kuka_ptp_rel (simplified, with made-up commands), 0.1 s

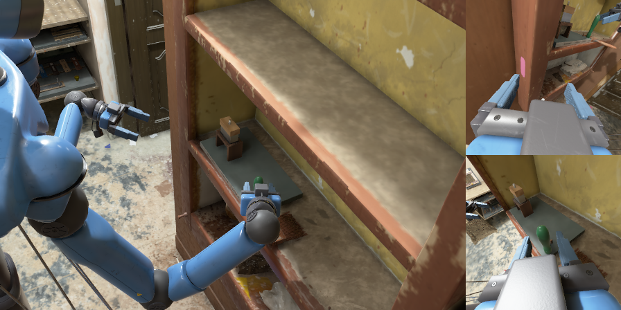R joints 20 22 115 66 -102 -43, 567 -178 1279, 45 79 -42, 87 -49 0, 52. L joints 55 -5 119 80 -102 -69, 416 326 1163, 72 -65 -24, -67 -75 0, 94. Torso joints 826. Base. Camera 54 -920 2235, 37 63 -68, 88 -47 4

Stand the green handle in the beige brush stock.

R: PTP_REL {A1 -1.20, A2 -0.23, A3 -0.66, A4 -0.92, A5 1.16, A6 -0.43}
L: PTP_REL {A1 0.01, A2 -0.04, A3 0.06, A4 0.01, A5 -0.01, A6 0.00}
